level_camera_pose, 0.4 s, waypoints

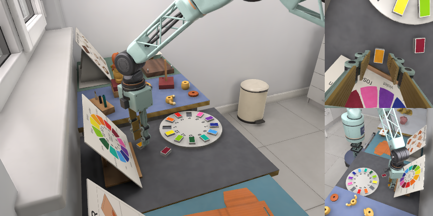R -127 612 814, 1 100 0, 65 0 -76, 48. Base. Camera 664, -3 50 86, 100 6 0
R468653454501600500565500424048 B500500500

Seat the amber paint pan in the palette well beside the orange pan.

R468658454500600500564500424048
